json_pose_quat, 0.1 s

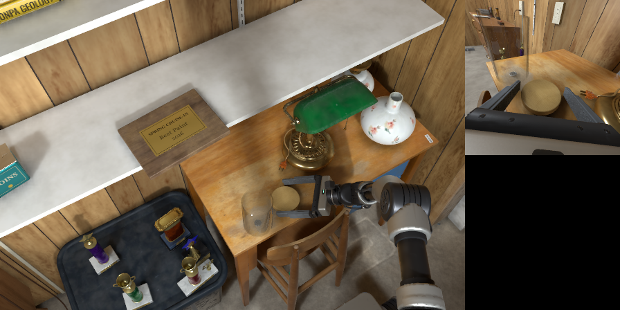R 655 -96 28, 60 67 -43, 75 -67 0, 116. Camera 64 342 1426, 50 -22 -84, -49 -87 -6
{"arm": {"position": [0.655, -0.096, 0.028], "rotation": [0.217, -0.770, -0.346, -0.490], "gripper": 0.116}}

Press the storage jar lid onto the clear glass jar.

{"arm": {"position": [0.655, -0.096, 0.027], "rotation": [0.217, -0.771, -0.346, -0.490]}}
